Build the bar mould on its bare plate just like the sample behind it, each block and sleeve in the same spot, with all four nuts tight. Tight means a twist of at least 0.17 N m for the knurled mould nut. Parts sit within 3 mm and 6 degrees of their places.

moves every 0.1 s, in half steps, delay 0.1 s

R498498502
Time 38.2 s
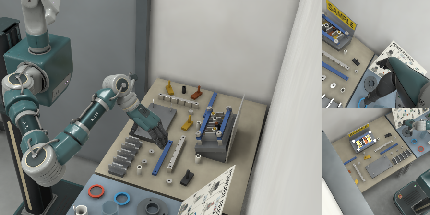C539 R500732496500600500595500469096t515488623i521606624m504606625r487607622l472604602e428712443

B499503500
B498511499
R499500506 B496523499
B494536498
B491548498
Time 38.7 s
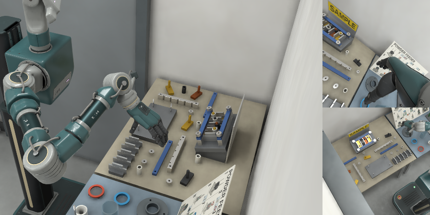C539 R501732503500600501595500469096t515488623i521606624m504606625r487607622l472604602e430712451

B490557497
R498498502 B489563497
B488567497
B488570497
B488570496
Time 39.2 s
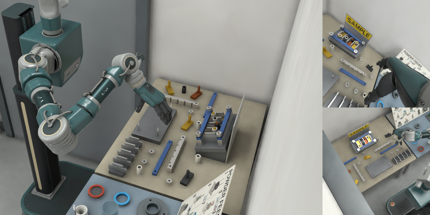C539 R505732534500600501595500468096t515488623i521606624m504606625r487607622l472604602e433712482

B488568496
B488564497
B490558497
B492549498
B493539498
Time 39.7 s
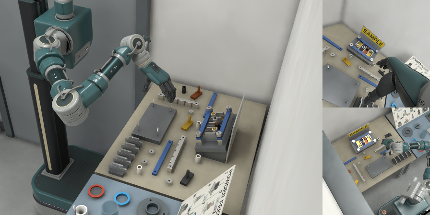C539 R510731564500600500594500467096t515488623i521606624m504606625r487607622l472604602e436712512

B495528499
B497516499
hold
hold
hold
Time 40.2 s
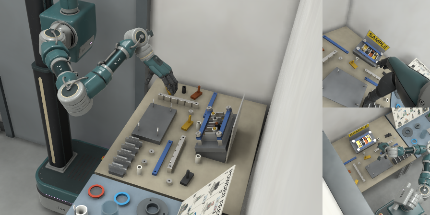C539 R511732571500600501594500466096t515488623i521606624m504606625r487607622l472604602e437712520

hold
hold
hold
hold
hold
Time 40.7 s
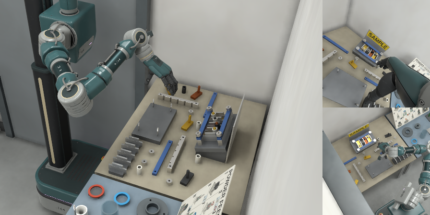C539 R511732571500600500594500466096t515488623i521606624m504606625r487607622l472604602e437712520

E499500
E484495
E456487
E425478
E407473
E412475
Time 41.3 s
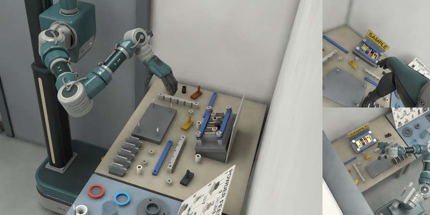C539 R511732571500600501594500466096t515488623i521606624m504606625r487607622l472604602e437712520

E438482
hold
hold
hold
hold
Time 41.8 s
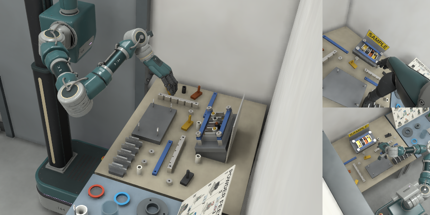C539 R511732571500600501594500466096t515488623i521606624m504606625r487607622l472604602e437712520

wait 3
Rr500499500
Ri501500500m501500500r500482501l500495503
Ri502500500r501452490l503467506
Rm502500500r502437461l507440489
Ri502500500r502455449l507442460
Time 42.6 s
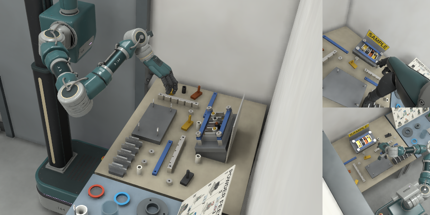C539 R511732571500600501594500466096t515488623i523605624m505606625r489547599l477556602e437712520

Rl502470454
Rr501498480l501494469
Rl501501491
R501500502t500502501i500495501m500498500r500500495l501500496
R505514490t500507501i500489501m500492500
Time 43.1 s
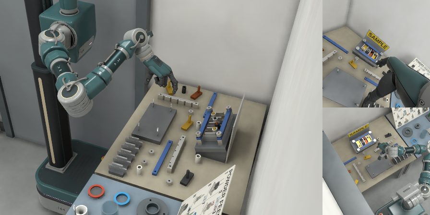C539 R511732571500600501594500466096t515489623i524602625m506605625r490540567l479539561e437712520

R514530474t500511501i500486501m500488500
R524552453500502500500t500512501i500488500m500488500
R534564441499504498500t500512500i500489500m500488500
R537574432t500512500i500489500m500488500
R537576432499504498500t500512500i500489500m500488500
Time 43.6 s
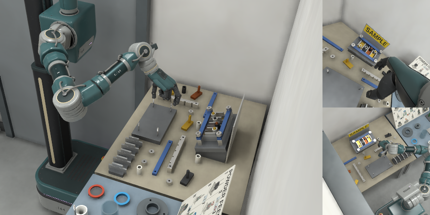C539 R518744559500600501594500465065t515506624i524584626m506588625r490540566l479539560e431718518

R537576432t500512500i500489500m500488500
R536574434499504498500t500511500i500489500m500488500
R533574437497504499500t500510500i500494500m500489500
R531576444t500508500i500496500m500495500e494518502
R526578455t500503500m500497500
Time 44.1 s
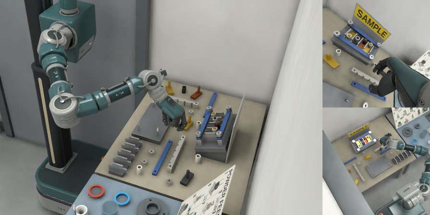C539 R526764542500600500593500462034t515522625i524571626m506571625r490540566l479539560e428724518

R521576463499502498500t500499500
R512570479t500504499i500497499m500496499l500500499
R505558490t500502500i500499500m500499500l500501500
R502536499t500504500i500498500m500499500l500500499
Rt500500501i500501500m500501500l501500500
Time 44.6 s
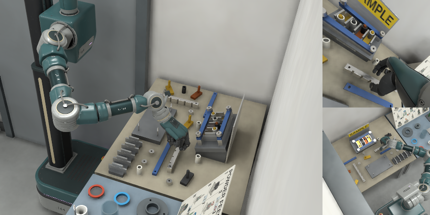C539 R530779536500600500592500461028t515525624i524568625m506569625r490540566l479539559e428730520

hold
Rt500499500
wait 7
R497496503
hold
R499498503
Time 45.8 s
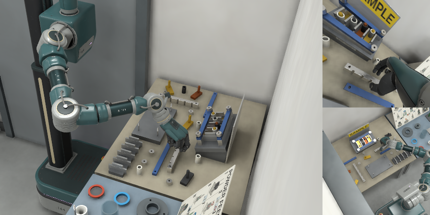C539 R530779536501600500592499461029t515524625i524569625m506569625r490540566l479539559e427730520

hold
hold
R499512503
R499526503
R499540503
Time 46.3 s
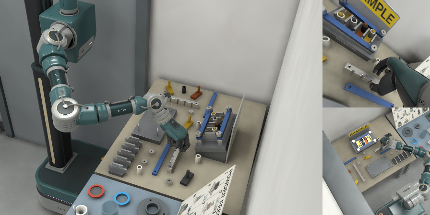C539 R530782536501600500592499461030t515524625i524569625m506569625r490540566l479539559e428731520

R499540503
R499528503
R499510503
hold
hold
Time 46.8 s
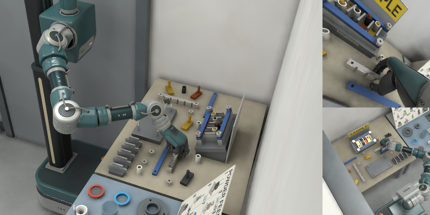C539 R530788536501600500592499461030t515524625i524569625m506569625r490540566l479539559e428733521

hold
Rt500506500i500496500m500496500
R499500503
Ri500496500m500496500
Rt500505500i500496500m500501500
Rt500504500i500496500
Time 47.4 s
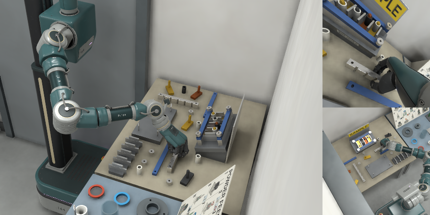C539 R530788536501600500592499461020t515531625i524565625m506566625r490540566l479539559e427733521

Rt500505500i500501500
Rt500505500i500501500
Rt500505500
Rt500501500i500499500
Rt501508497i499494499m500496499r500500499l500500499
Rt501513495i499491498m500493498r500500497l500500497
Rt501511496i499493498m500495498
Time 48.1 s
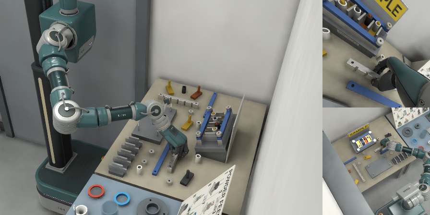C539 R530788536501600500592499461014t515537624i524564626m506566625r490540565l479539558e427733521

Rt501512495i499493498m500495498r500500497
Rt502515495i498492498m500494498r500500497l501501498
Rt502516494i498491497m500493498l501501498
Rt503517494r500500497l501501498
Ri499490497m499492498r500501497l500500498
R499494503t503518493m499492497l500500498
R499476503t504519493i499489497r500501497l500500498
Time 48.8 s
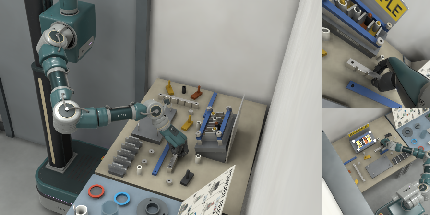C539 R530788536501600500592499461012t514537624i524564625m506565625r490541559l479540553e427733521

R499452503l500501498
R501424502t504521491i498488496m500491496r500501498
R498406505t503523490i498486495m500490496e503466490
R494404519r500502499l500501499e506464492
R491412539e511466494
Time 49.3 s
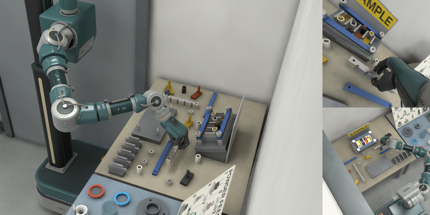C539 R529772537501600500592499461011t515538624i524564625m506565625r490542556l478541551e428727519

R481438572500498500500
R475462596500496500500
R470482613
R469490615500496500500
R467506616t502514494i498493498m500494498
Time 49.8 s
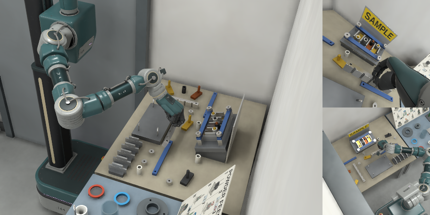C539 R523763563502600500593499464000t516551619i523557623m506557622r490543556l478542551e433726521

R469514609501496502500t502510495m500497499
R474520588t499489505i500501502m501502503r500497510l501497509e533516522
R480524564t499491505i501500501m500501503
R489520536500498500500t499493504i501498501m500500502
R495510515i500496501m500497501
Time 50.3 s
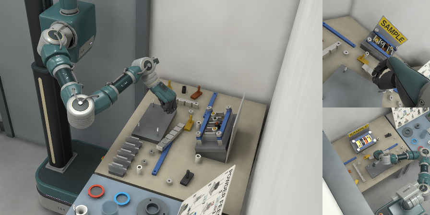C539 R518768579501600500594499465001t515542624i524558625m506558625r490540565l479539559e440731526

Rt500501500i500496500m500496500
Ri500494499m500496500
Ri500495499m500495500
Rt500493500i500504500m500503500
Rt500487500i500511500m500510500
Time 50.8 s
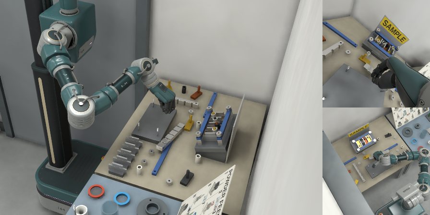C539 R518768579501600500594499466000t515541624i524553625m506553625r490540566l479539560e440731525

Rt500483500i500517500m500516500
hold
hold
Ri500502500
hold
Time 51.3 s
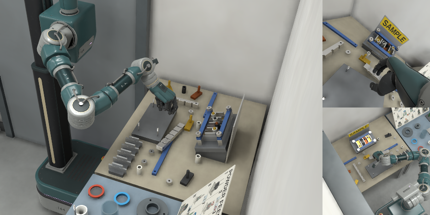C539 R518768579501600500594499466029t515525624i524569625m506569625r490540566l479539560e440731525

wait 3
R505500485499506503500t500497500i500503500m500503500
R514502467496512506500
R522504448494516508500
R524506443493518511500
R525510438493520511500
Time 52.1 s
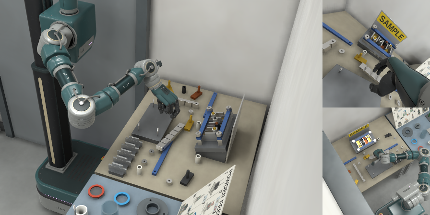C539 R521769570495600498590503457035t515522624i524572625m506572625r490540566l479539560e441730526

R523516445495518510500
R517528458496514508500
R510536475498508505500
R505542490
R501538497
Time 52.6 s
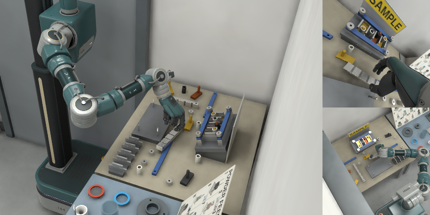C539 R525775560489599496585508448035t515522624i524572625m506572625r490540566l479539560e442731527

R498524501
hold
R499500503
hold
hold
hold
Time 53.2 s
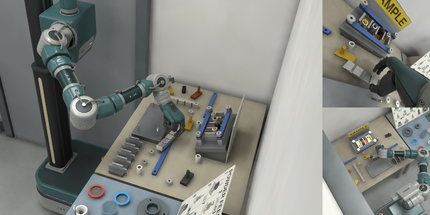C539 R525779560489599496585507448035t515522624i524572625m506572625r490540566l479539560e441733527

R499508503497500499500
R497518503497500497500e498502501
R498526505
R499524503
R499526503
R499524503
